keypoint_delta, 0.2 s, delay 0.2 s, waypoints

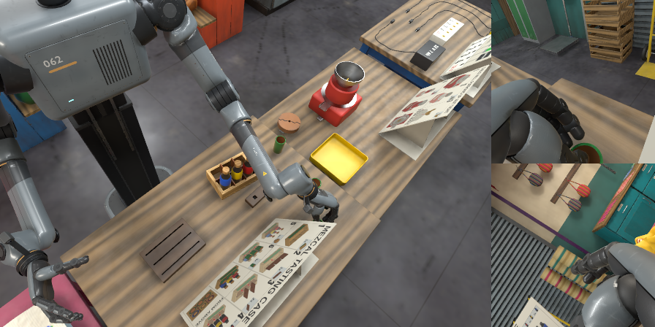R -326 761 107, 99 -14 3, 3 0 -100, 96, tips 17 -13 122, 29 106 123, 6 107 125, -18 107 121. L 323 898 332, 10 92 -38, -97 0 -26, 12, tips 17 -33 124, 25 -61 124, 6 -61 124, -13 -40 66. Camera 979, 7 86 51, 100 -8 0

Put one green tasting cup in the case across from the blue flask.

R500500500500499502501499502t500500500i500500500m500500500r500500500 L500509500506498499497498497t500500500i500500501m500500500r500500499
